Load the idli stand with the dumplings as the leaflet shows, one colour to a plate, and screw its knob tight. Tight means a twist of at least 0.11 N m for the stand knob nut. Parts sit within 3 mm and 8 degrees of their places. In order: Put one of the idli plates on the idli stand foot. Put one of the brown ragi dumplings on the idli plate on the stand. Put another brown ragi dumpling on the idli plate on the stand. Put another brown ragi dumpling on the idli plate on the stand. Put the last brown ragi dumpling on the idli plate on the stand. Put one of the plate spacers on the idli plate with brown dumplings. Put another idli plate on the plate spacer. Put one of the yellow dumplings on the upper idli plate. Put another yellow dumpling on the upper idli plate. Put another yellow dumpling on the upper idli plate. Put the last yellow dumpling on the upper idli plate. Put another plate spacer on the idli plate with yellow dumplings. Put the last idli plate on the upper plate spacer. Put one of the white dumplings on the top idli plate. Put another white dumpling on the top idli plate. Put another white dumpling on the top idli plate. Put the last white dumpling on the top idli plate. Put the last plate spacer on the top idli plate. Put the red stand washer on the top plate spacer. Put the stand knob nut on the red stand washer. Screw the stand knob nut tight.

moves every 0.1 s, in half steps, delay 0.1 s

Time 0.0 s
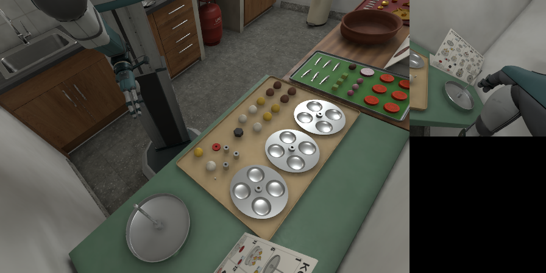C552 R423626382515588456520453414096t515488623i521606624m504606625e422530369

hold
Rm500498500
Ri498500500m500481499
Ri496500500m500456485
Ri495500500m501446462
Rm502460457
Ri498500500m502483470
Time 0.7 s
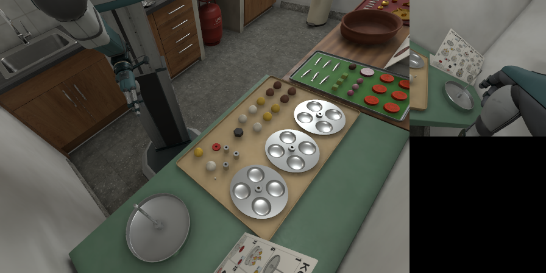C552 R423626382515588456520453414073t515488623i516604624m505548591e422530369

Rm501496488
Rm500499494
Rt500501500i500499500m500500495
R506496492501500498500t500512501i500489501
R513492478502500497500t500513501i500487501
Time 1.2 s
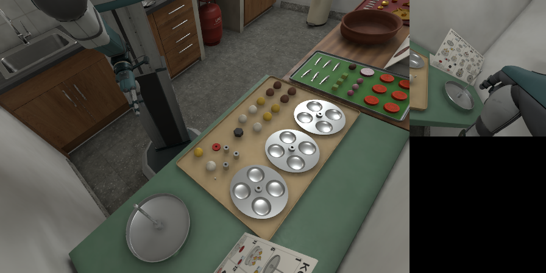C552 R423626382516588456520454414066t515492624i516601625m506544575e423529369

R529486459507498493500t500514501i500485501
R543482440511498491500t500513500i500486500
R556476429513498489500t500513500i500487500
R562472424514498488500t500513500i500488500
R567472423514498488500t500510500i500495500
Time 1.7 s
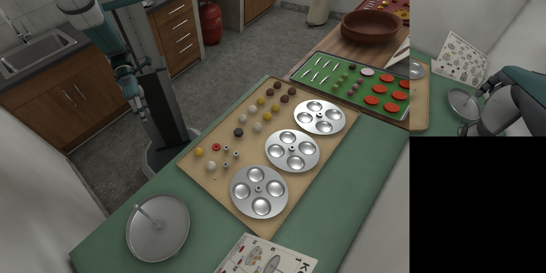C552 R435621367524590465518460410033t515513624i516578625m506544574e428507370

R572472423515498489500t500503500i500496500
R576472429514498490500t500502500
R578472433514498490500t500499500i500499500
R579472434514498490500t501510498i501489498m500500499
R582472436514500490500t500501500i500499500m500500501
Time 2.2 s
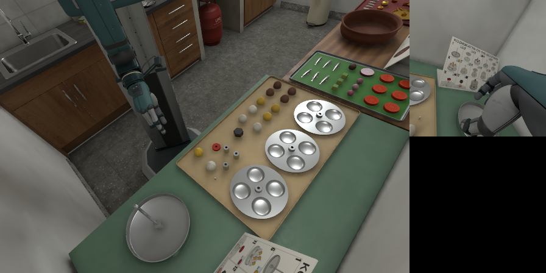C552 R456614348533592477516471406024t515519624i516572625m506544574e434487377

R585474440514500490500t500511498i500490498m500500499
R585474443516500492500t499497501i499505501m500500501
R588474445516500492500
R589474448515500493500t500495501
R591474452513500492500
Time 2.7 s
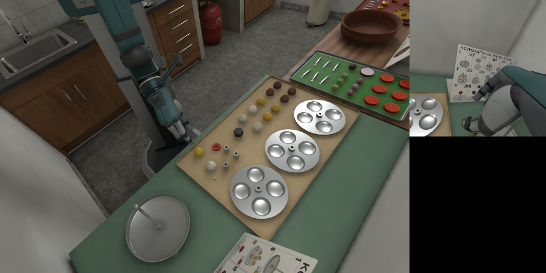C552 R479607333540591490514483402023t515520625i515573625m506544575e440480384

R591474455513500492500
R593474459513500495500
R596474462513500495500
R592476465513502495500
R586478468513502495500
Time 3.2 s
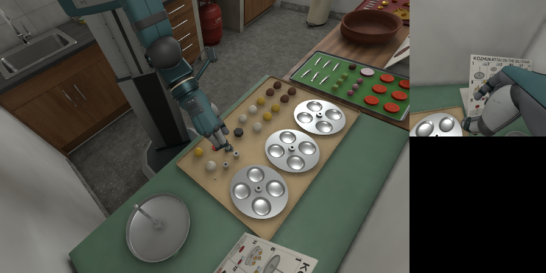C552 R504601323545589501513495401024t515520624i515574626m506544575e446482387

R571482477510502497500
R552488486507500497500
R529492491
hold
hold
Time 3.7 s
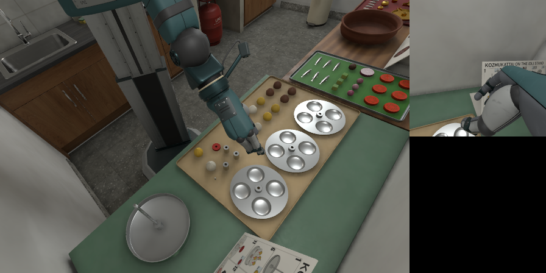C552 R516598319546589506512500401024t515520624i515574626m506544575e449485388

hold
R500502500
R500510500e500510500
R500520500e500520500
R500528500e500528500
R500536500e500536500
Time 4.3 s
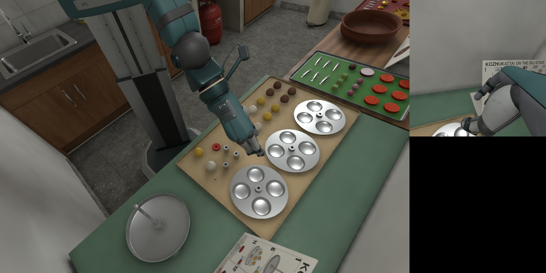C552 R516601319546588506512500401024t515520624i515574626m506544575e450489388

R500546500e500544500
R500552500e501550498
R500546500e501546498
R500542500e500542500
R499540502e500540500
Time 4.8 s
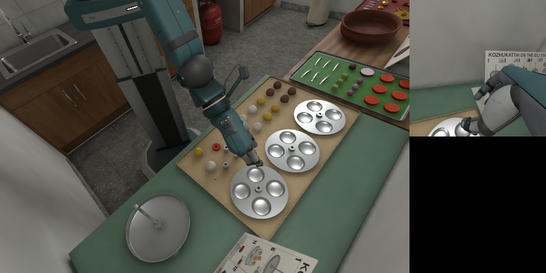C552 R516613319546588506512500401024t515520624i515574626m506544575e450501388

R499538502e500540500
R500540500e500540500
R498540499e500540500
R498542499e500542500
R500544500e500544500
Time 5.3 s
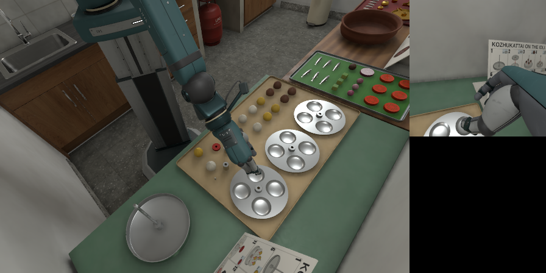C552 R516624319546588506512500401024t515520624i515574626m506544575e450512388

R500542500e500544500
R500542500e500542500
R500540500e500542500
R500542500e500542500
R500540500e500540500
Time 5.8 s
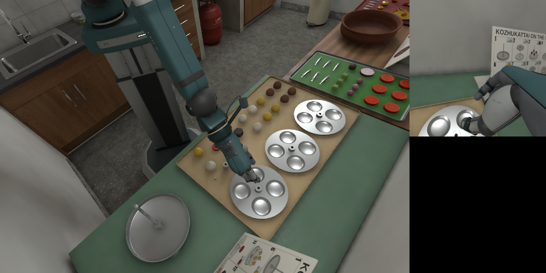C552 R516635319546588506512500401024t515520624i515574626m506544575e450523388

R500538500e500538500
R500538500e500538500
R500538500e500538500
R500538500e500538500
R498536499e500538500
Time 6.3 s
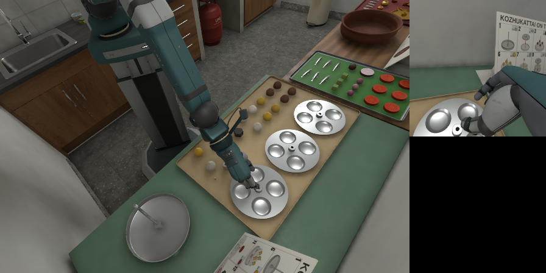C552 R516646319546588506512500401024t515520624i515574626m506544575e450533388

R497538500e499538502
R499542502e500542500
R500542500e500542500
R501538498e500540500
R500532500e499534502
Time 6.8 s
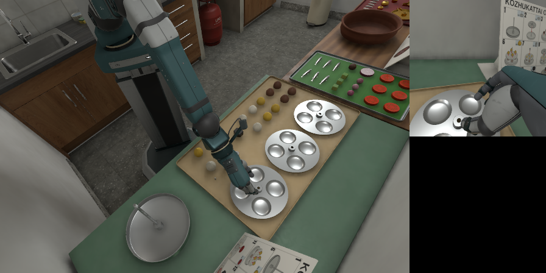C552 R516656319546588506512500401024t515520624i515574626m506544575e450544388

R500522500e498526503
R500512500
hold
hold
R503512502
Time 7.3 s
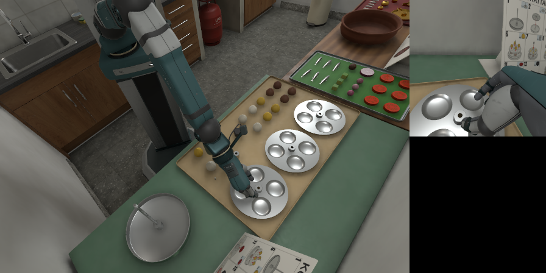C552 R516660319546588506512500401024t515520624i515574626m506544575e449547388

R509522504
R515532506500498500500
R515536506
R514532505500498500500
R509524504500498500500
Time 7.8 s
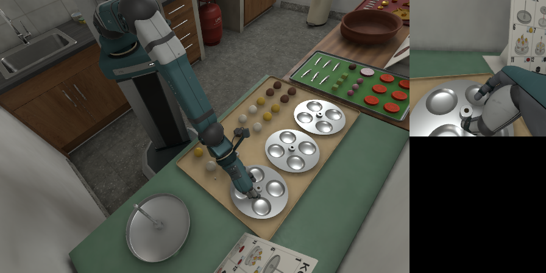C552 R519667321546588507514500401024t515520624i515574626m506544575e452554387

R505512503
hold
R500500500
hold
Rt500506500i500495500
hold
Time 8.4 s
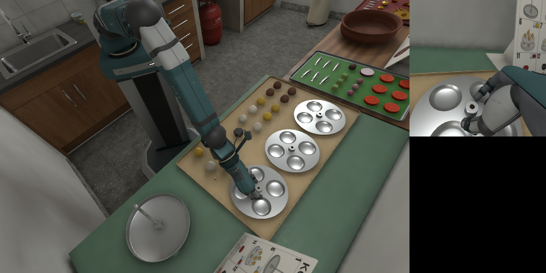C552 R520669321546588507514500401022t515521625i515573626m506544575e453556387

Ri500495500
Rt499500500i500494500
Rt500499500
Ri500494500
Ri500494500
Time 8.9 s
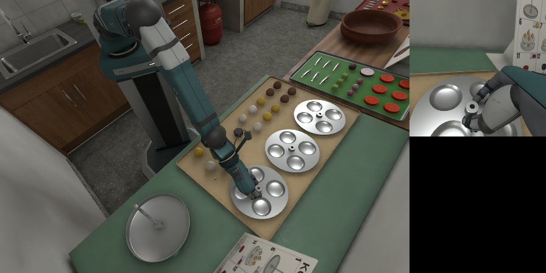C552 R520669321546588507514500401015t515524625i515565626m506544575e453556387

Rt500502499i500497499
Rt500507499i500495498m500500498
Rt500507499i501495498m500500497
Rm500500497
Rt500506499i501495499m500500497
R500498500t500506499i500494499m500500497
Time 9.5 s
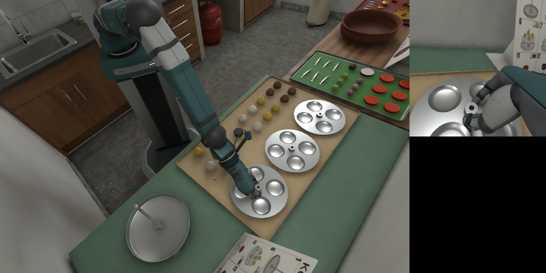C552 R520669321546588507514500401011t515527624i516561625m506544571e453556387

R500482500t500507499m500500497
R500460500t501508499i501493498m500500497
R500432500t501509498i501492497m500500497
R498414499i502491497m500500497
R489406495500502500500t501510497i502490497m500500497
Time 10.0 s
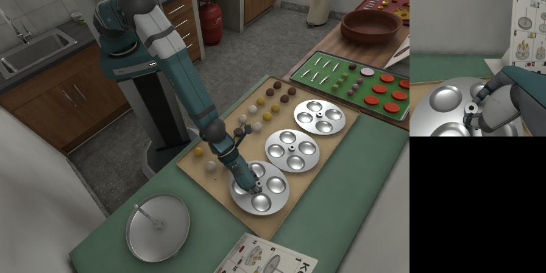C552 R520657321546588507514500401010t515527625i516561625m506544567e451546390

R478408489500504500500t501511497m500500497
R455414480500508500500
R433426470500512500500i501489497m500501498
R417434465500514500500
R410440465502516501500
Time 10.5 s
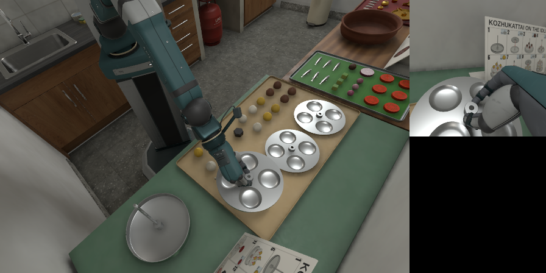C552 R506636315547588503506500400010t515528624i515561625m507545563e440529393

R406442467502516501500
R403442470500516500500
R404442473500516500500
R403442475500516500500
R401444476500516500500
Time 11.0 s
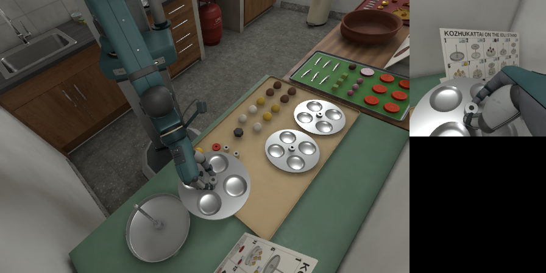C552 R482621307547588496491500400010t515528624i515561625m507545563e427517397

R401450476502516501500
R403464475502516501500
R402480472500518500500
R406496470500518500500
R409504469500516500500
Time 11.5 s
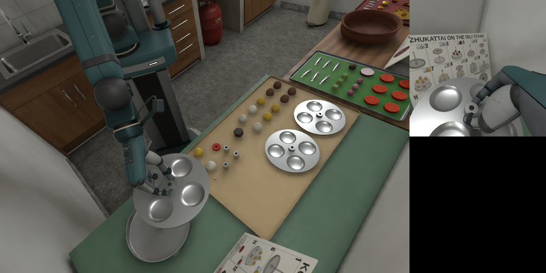C552 R457613301546588488475500403010t515528624i515561625m507545563e416512399

R409508472499516502500
R411508476500516500500
R427506482500512500500
R448504487500508500500
R472502495500504500500
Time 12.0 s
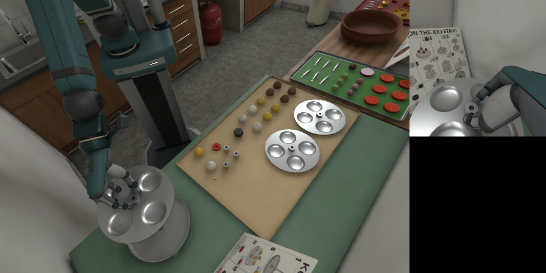C552 R438615295544588483464500407010t515528624i515561625m507545563e410512397

hold
R497498500500500500500
hold
R498500499
R500508500497502498500
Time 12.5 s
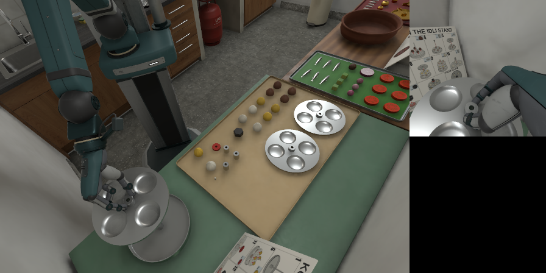C552 R436615295544588483463500407010t515528624i515561625m507545563e409512397

R500516500496504495500
R500522500498504496500
R500526500
R500540500
R500556500
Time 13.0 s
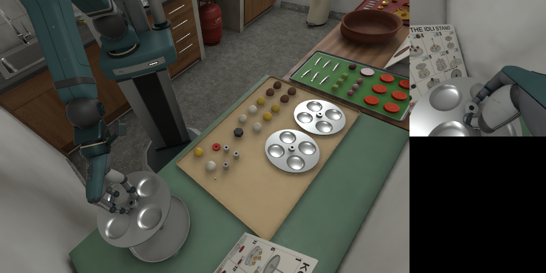C552 R436622294546587480461499408010t515528624i515561625m507545563e410515393

R500570500
R500576500
R499576502
R499576502
R499576502
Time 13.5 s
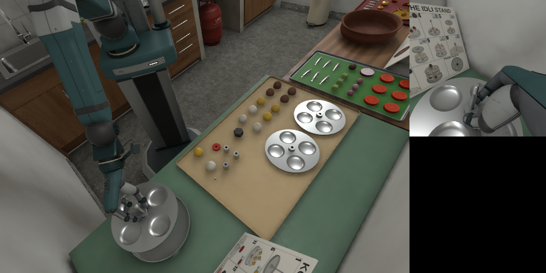C552 R437642294546587480461499408010t515528624i515561625m507545563e412526383

R498576499
R498574499
R499568502
R499550502
R499532502
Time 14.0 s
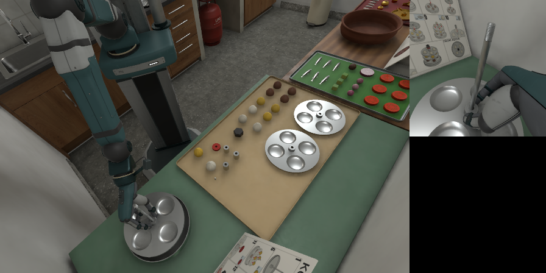C552 R437660294545587480461500408010t515528624i515561625m507545563e413539375

R498514499
hold
hold
R499498502
R499500502t501508498i501492497
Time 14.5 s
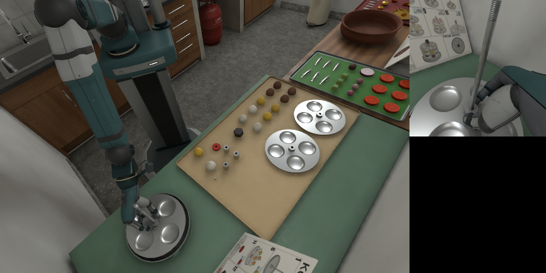C552 R436662294545587480461499408010t515528624i515561625m507545563e413541374

Rt500503499i500497499
Rt500499500i500501500
Rt500497500i500503500
Rt500495500i500505500
Rt500484500i500519500m500498503
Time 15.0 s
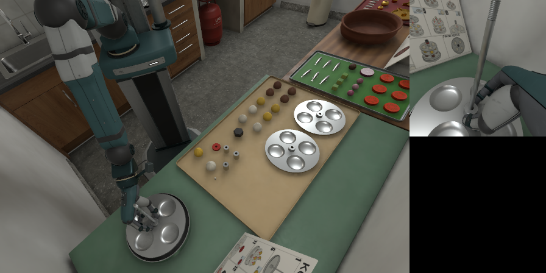C552 R436662294545587480461499408015t516524624i515564625m507545563e413541374

Rt500489500i500516500m500499504
Rt500494500m500499509
Ri500502500m500499507
Rm500500506
R499498502
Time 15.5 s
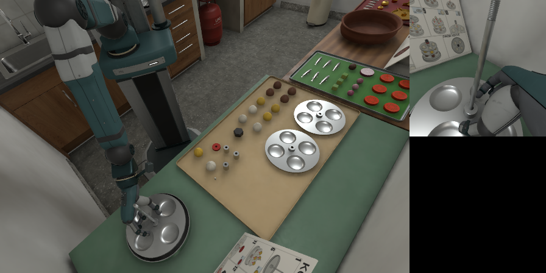C552 R436662294545587480461499408032t515514624i515579626m507543572e413541374

R489486505500502500500
R479472512500504500500
R471462531500504500500
R470460552500504500500
R497472574500498500500
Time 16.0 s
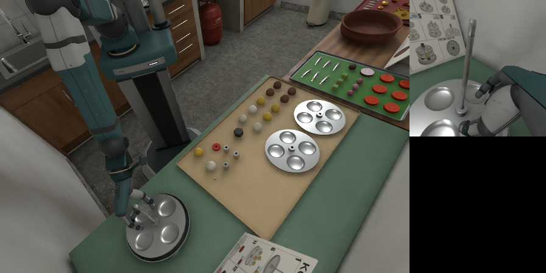C552 R431655301545587479458499409033t515514624i515579626m507543574e410532379

R533490585500490500500
R569502569502482501500
R594504545500478503500
R606506531502476504500
R611506527502474504500
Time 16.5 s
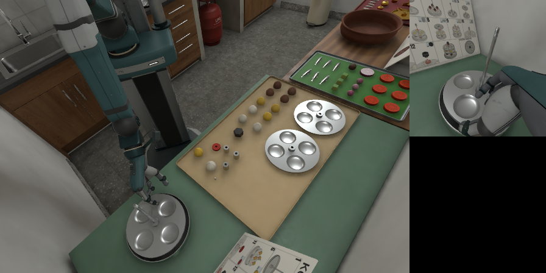C552 R448654316546588486473499404033t515514624i515579626m507543574e419528384

R612504529500474503500
R613502531500476503500
R609502536500476503500
R609504541500476503500
R605504545500476503500
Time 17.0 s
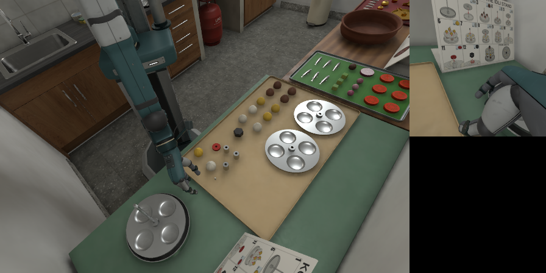C552 R476655325545589497496499400033t516514624i515579626m507543574e433530388

R603504549500476503500
R602504553500476503500
R601504558500476503500
R596502561499476502500
R594502565499476502500
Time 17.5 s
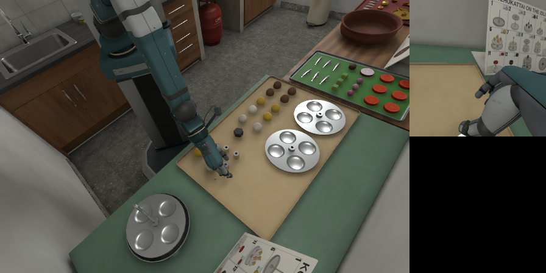C552 R502656339542590507518499402033t516514624i515579626m507543574e445532395

R592504568499476502500
R588504573500476503500
R586504576500476503500
R584502579499476502500
R580502581499476502500
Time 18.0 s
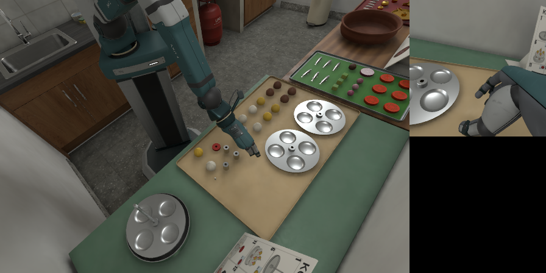C552 R524657358537592515539499408033t516514624i515579626m507543574e456535403

R577504585500478503500
R572504588500478503500
R568504590499478502500
R567502592499476502500
R565502595499476502500
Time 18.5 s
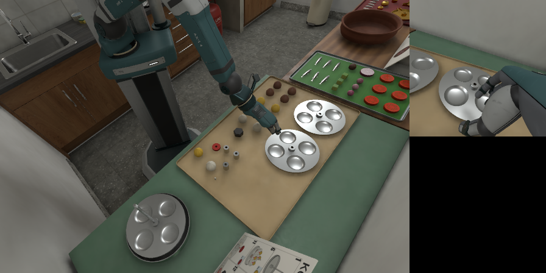C552 R543659381531593521557500418033t516514624i515579626m507543574e465537414

R561502597499478502500
R554504600499478502500
R550504602499478502500
R547502602499478502500
R542502596499480502500
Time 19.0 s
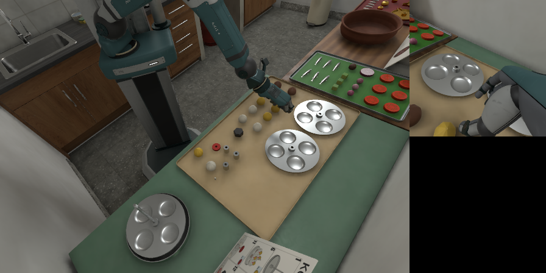C552 R557660406524594526573500431033t516514624i515579626m507543574e472540426

R534504586499482502500
R526502570500486500500
R516500553500490500500
R508500530500494500500
hold
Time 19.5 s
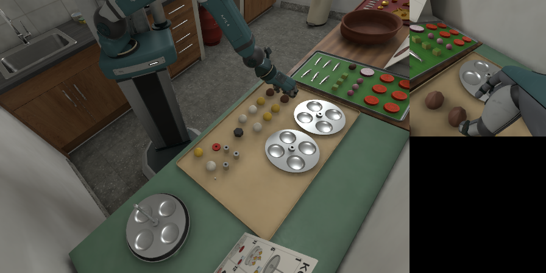C552 R562660422520594527580500440033t516514624i515579626m507543574e475541433

hold
hold
R502508504
R504520505
R505532506500498500500
R506538509
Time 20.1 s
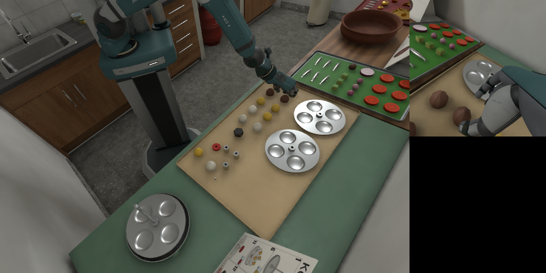C552 R563663423520594528580500441033t516514624i515579626m507543574e476545434

R506534509500498500500
R503524507
R502512504
hold
hold
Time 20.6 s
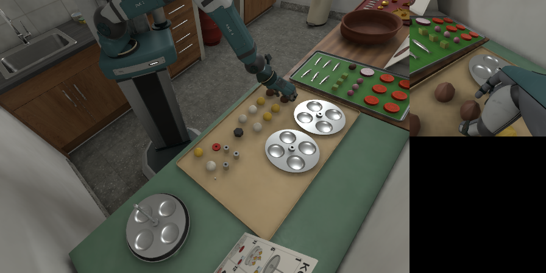C552 R564670425520594528581500442033t516514624i515579626m507543574e478549434

hold
R498500499t500505500i500495500
hold
Rt500505500i500494500
Rt500504500i500494500
Rt500504500i500494500
